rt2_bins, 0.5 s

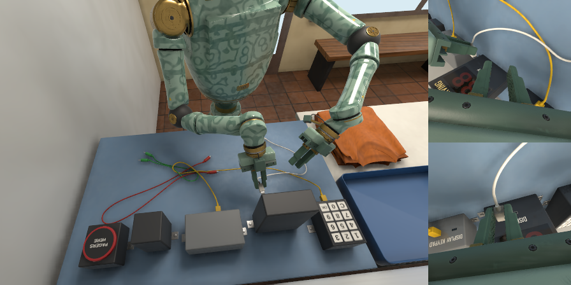R 532 -148 77, 53 -4 -85, 27 96 12, 16. L 531 -10 112, 8 -68 -73, 34 70 -62, 26. Base. Camera 732 -401 709, -54 24 -80, 43 90 -2

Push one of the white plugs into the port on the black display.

0 142 121 123 112 140 113 255 135 145 129 150 115 123 195 128 128 128
